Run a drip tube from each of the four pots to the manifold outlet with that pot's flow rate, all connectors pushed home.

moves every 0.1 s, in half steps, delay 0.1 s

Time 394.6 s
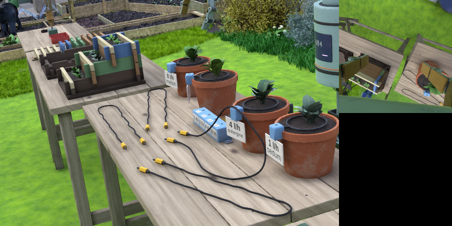C520 R511608838463593509545527415176e582419824

hold
B500503500
B500511500
B500523500
B500534500
B500544500
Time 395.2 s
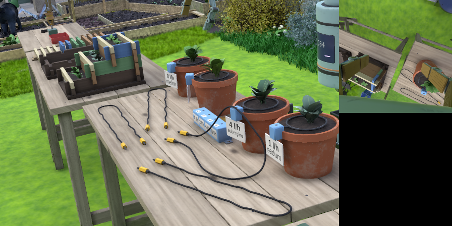C520 R513608832464593509545526415176e584419820

B500551500
B500556500
B500560500
B500561499
B500560499
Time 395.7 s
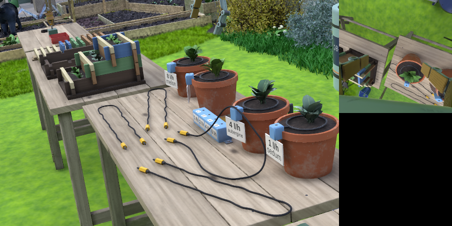C520 R523608804463593509545526415176e593419793

B500557500
B500552500
B500545500
B500536500
B500526500
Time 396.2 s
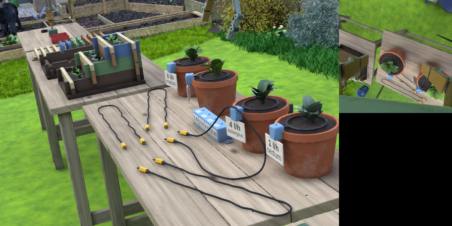C520 R532608777463592510545527415176e603419765

B500515500
hold
hold
R489498487500496500460 B500500500
R476492470501492502460
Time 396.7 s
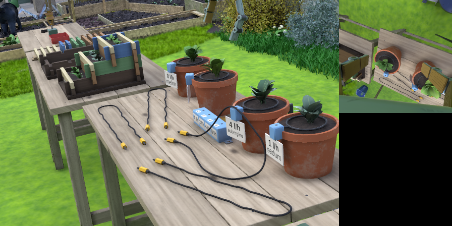C520 R534608772463592510545527415176e606419758

R463484452500488500460
R454480444499482498500
R454486444497480497460
R460494455496482495460
R464496460498482494460
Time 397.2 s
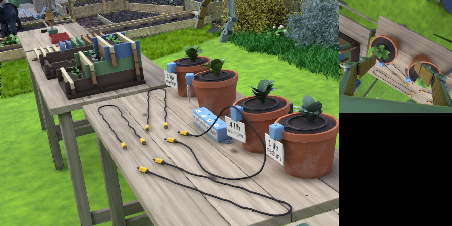C520 R524606759464593504557526422136e604420752

R462494454496482495460
R453504441493478492460
R442516428490470489460
R435522421488466490460
R438522423486466490460
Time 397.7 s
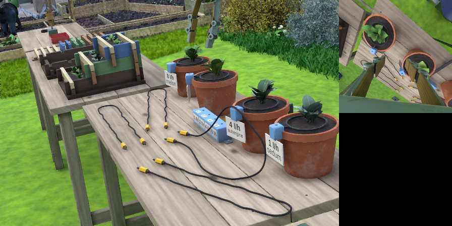C520 R512609745473596493575517436068e597425749

R439524426482468492469
R440530428479468495500
R442530429476468498500
R443530431474468499500
R444530433475470501500
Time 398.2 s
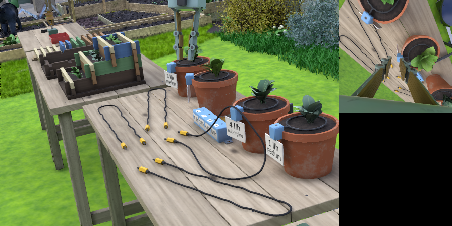C520 R497617725486595473592502460030e580439747

R447532436474470503500
R450532437472470506500
R448532438470472506500
R450534437469474509500
R450538439470476511500
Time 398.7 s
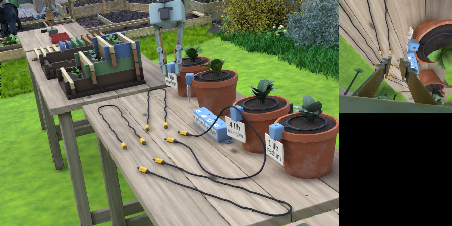C520 R483625708497587451599497488030e562458748

R459548445474480510500
R468558452479486506500
R481556466486492503500
R492546484
R498526494
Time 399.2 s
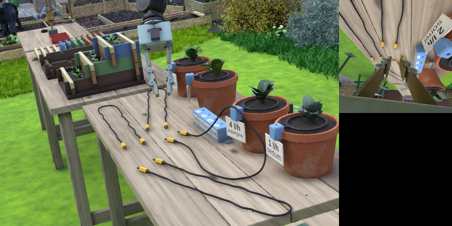C520 R475639696504578438600499505030e548480747

hold
hold
hold
R499516498
R499534496
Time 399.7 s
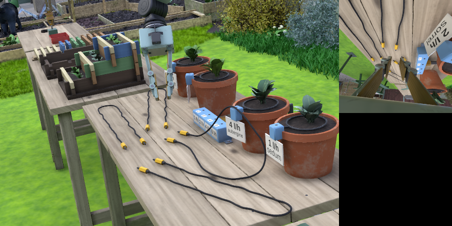C520 R474641696502578437600500503030e547483748

R497552492
R499564492500502500500
R500572489
R498568490
R499554492
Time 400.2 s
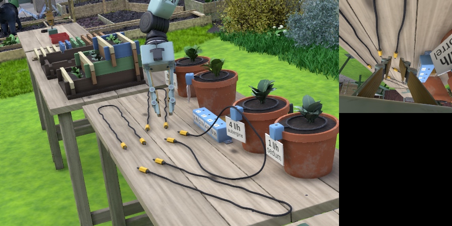C520 R474657693502578437600499503030e541494746

R501538496
R499518498
R500506500
R500504500500502500500
hold
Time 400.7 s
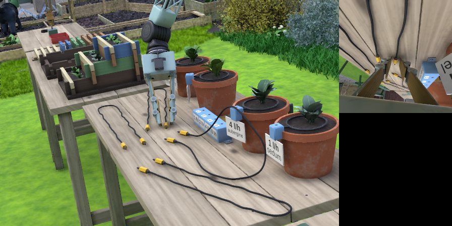C520 R474664692502578437600500503030e539500746

hold
R500502500
R500500500500500500490
R500500500500500500490
R500500500500500500470
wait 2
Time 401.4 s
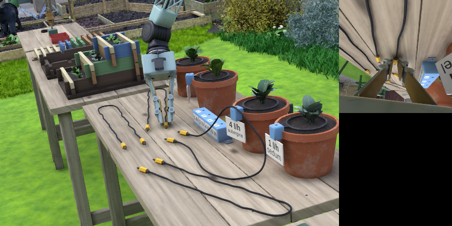C520 R474664692501577437600500502015e539500746

hold
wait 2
R500482500501500502500
R500462500501500504500
R501440504505500507500
R501428508510498511500
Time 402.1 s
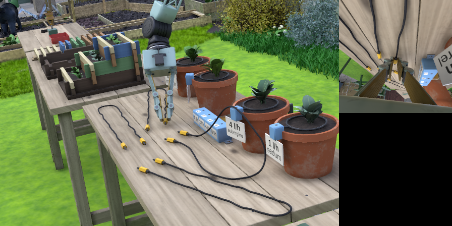C520 R474658693499578437600503502014e540497746

R506428517517496517500
R507436525523494522500
R506450530527494522500
R508456533529494521500
R507462538529494521500
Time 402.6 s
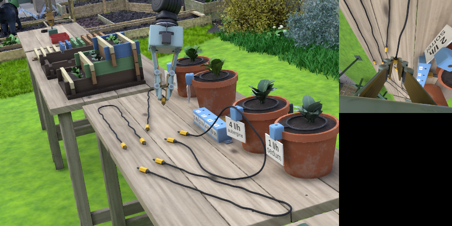C520 R475642699485586451598521507014e552473742

R509464542531494521500
R510468545533494520500
R512470545533494520500
R513472546534494517500
R513476546533494516500
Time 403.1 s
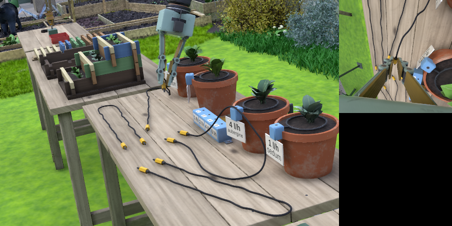C520 R478632711469591474591537521014e565455738

R511476547535494515500
R513478548535492515500
R518482549535492513500
R515482552535492515500
R521488552536494512500
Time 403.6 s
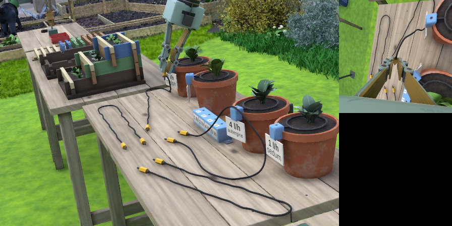C520 R481624724458591498583540539014e574446732

R513482548538494510500
R514484550538494510500
R515484552539494507500
R513482548539494507500
R511482547538494505500
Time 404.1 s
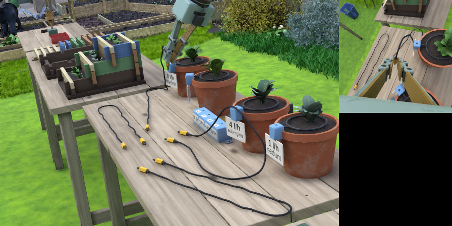C520 R484619737449583522576532557014e578442727

R511482549538496505500
R510482550538496505500
R510484550539496503500
R510486552539496501500
R508498557534500500500
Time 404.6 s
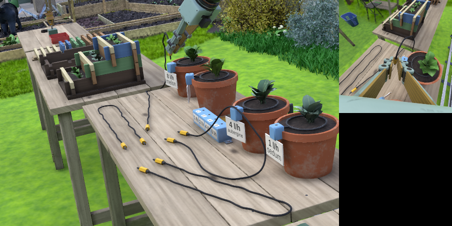C520 R488613751444570544571513569014e577443723

R506514557527504499500
R500530540518504498500
R494534519
R496524506504502499500
hold
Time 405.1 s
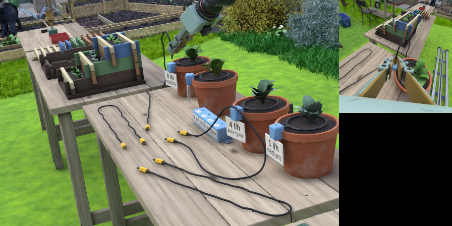C520 R488618761446563556572500570014e570452721

hold
hold
R498502501
hold
hold
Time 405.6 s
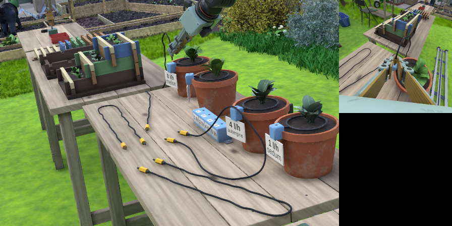C520 R488619761446563556572500569014e569453721

R495504504
R489510506
R491514505
R497512503
R500512500
R500516500
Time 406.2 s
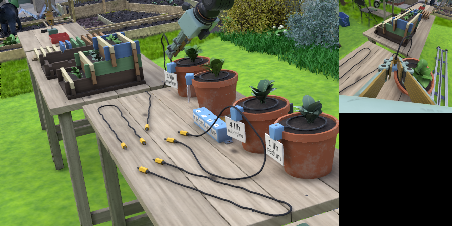C520 R487621762446563556572500569014e567455722

R500516500
R500518500
R500522500
R498522501
R498524501
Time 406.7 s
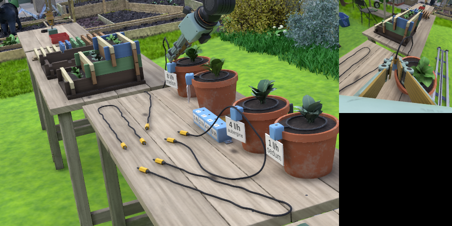C520 R487625763446562557572500569014e564459721

R498528501
R498522501
hold
hold
hold
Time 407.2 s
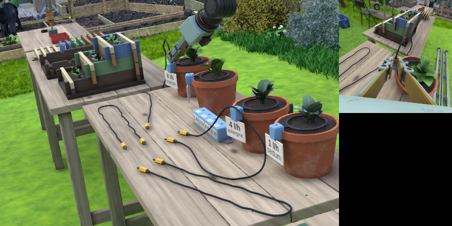C520 R487626762445561557572500569014e563461720

R499510503
R498500501
R498498501
hold
hold
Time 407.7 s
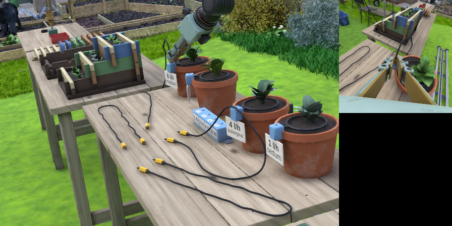C520 R487626763447564556572500569014e564459721

R500498500501500502512
hold
hold
hold
R504496494
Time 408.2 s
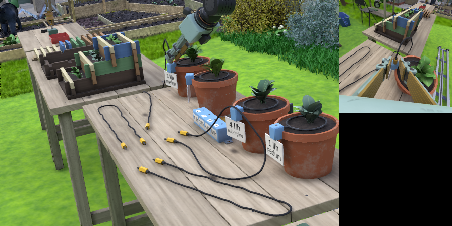C520 R487625763446563556572500570027e564459721

R512486487500498500500
R516476469497496499500
R511472447492494501500
R498482437484496502500
R485496442474502503500
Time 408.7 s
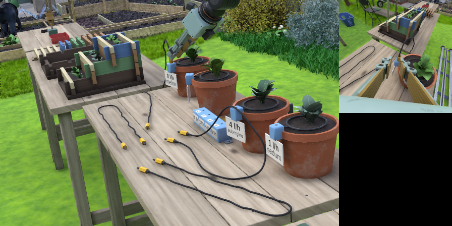C520 R489621754443565551569504572027e569454718

R477508453467506502500
R475510460464508500500
R476506462461508499503
R477506461461508497500
R476508462463508497500
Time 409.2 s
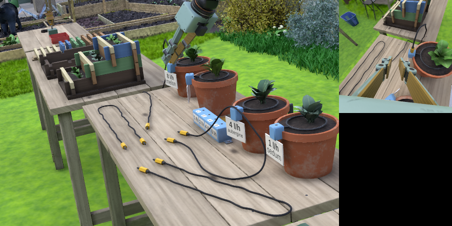C520 R483622741446576535574525562029e573448721

R476510462463508497500
R474510463463508497500
R476508462462508495500
R475508460461508493500
R474508463463508492500
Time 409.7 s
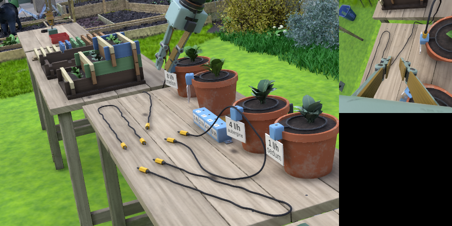C520 R477625731451586513581539544030e573447727

R471508462464508490500
R470510460464508488500
R468508458464508488500
R465506457465508487500
R465508457465508485500
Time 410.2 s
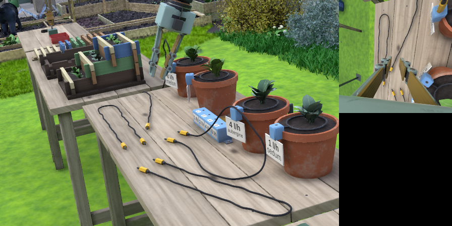C520 R471628720460591490588541523030e569451734

R468512458466508483500
R468516458466506483500
R472518459466506483500
R473524461467506480500
R474528463469506479500
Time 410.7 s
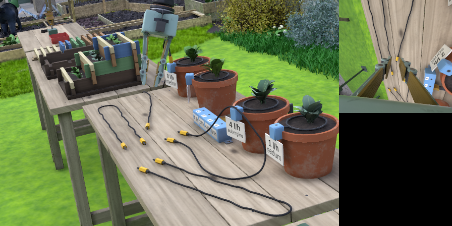C520 R464633709474591466595529505030e560462739

R477534466470506477500
R481540471470506477500
R484552474473504478500
R488562479477502478500
R494562483483502483500
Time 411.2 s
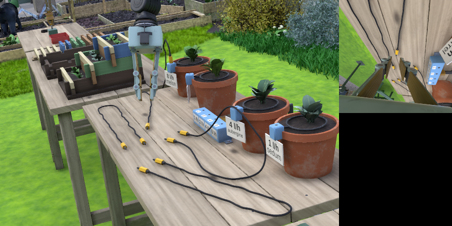C520 R459643700493585447600507496030e547483744

R496554489
R497534492496502499500
R499514498
hold
hold
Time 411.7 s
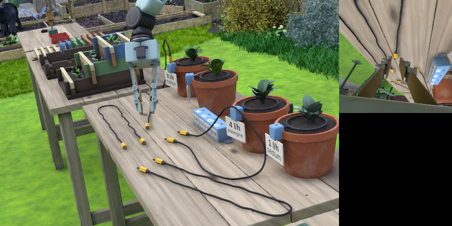C520 R458653698498582442600500496030e540497746

hold
R498512494500498500500
R498524490
R497536486500498500500
R497538486500498500500
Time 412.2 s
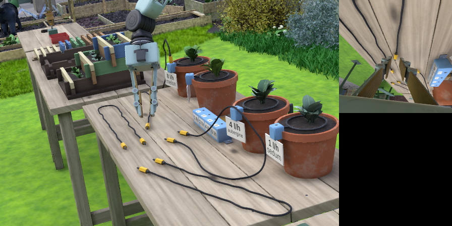C520 R458657696498582442600500497030e539499745

R498536490500498500500
R500528494
R501512497
R500506500
R500504500
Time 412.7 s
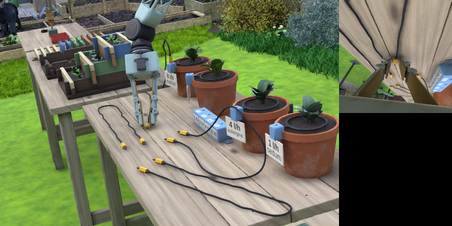C520 R458664694499582442600500498030e537506744

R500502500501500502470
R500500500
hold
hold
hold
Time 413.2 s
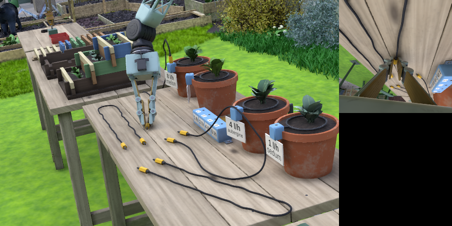C520 R458664694498582442600501498013e537506744

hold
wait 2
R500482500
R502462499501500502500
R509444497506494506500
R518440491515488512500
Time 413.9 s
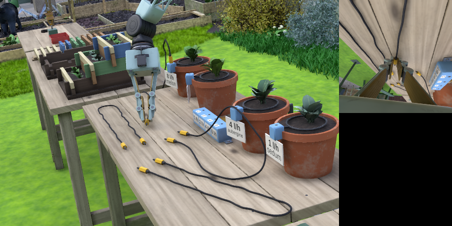C520 R458658695497582443600502498013e538502744

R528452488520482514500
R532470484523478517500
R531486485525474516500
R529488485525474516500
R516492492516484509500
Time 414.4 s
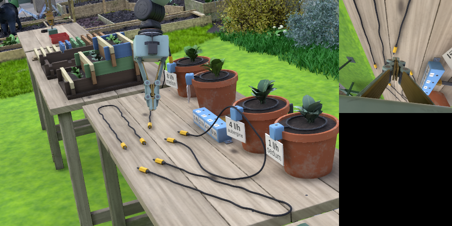C520 R465649691492590457597517518000e547484735

hold
hold
R494504506494504496530
R486506516491508493500
R481514524486512486500
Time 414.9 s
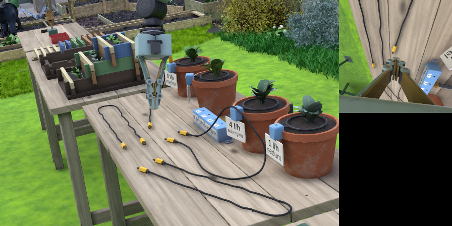C520 R466649691492591460596517521002e548481732

R482514521482514481500
R478514523481514482500
R480514522479512482500
R482512519482510485500
R483512519486508490500
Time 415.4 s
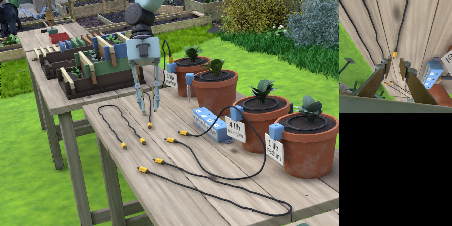C520 R461652698502585447600503508030e541494742

R491506510
hold
hold
R500502500500502500500
hold
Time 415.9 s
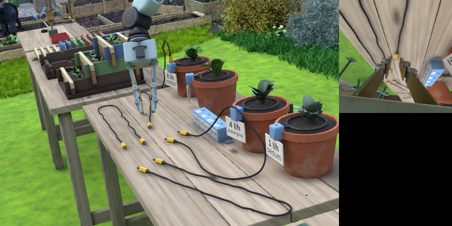C520 R459653699503582443600500505030e539500747

hold
R502510495
R504522488500502500500
R505534483500504500500
R503538484500506500500
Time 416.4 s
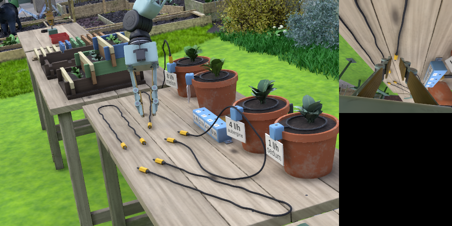C520 R459657698502582443600500503030e539501746

R502534489
R500526494
R500514500
R500508500
hold
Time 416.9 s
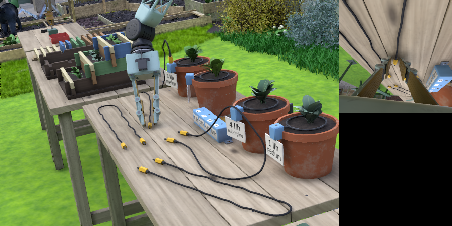C520 R460664696501582443600500501030e537506744

hold
hold
R500502500500500500470
hold
hold
hold
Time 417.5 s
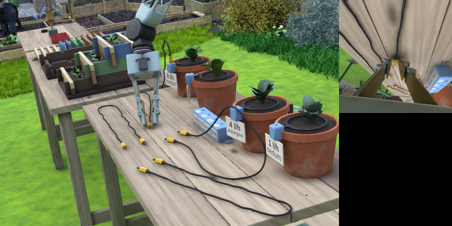C520 R460664696501582443600500501020e537506744

hold
hold
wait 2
R500482500
R502462499501500504500
R509444497507494508500
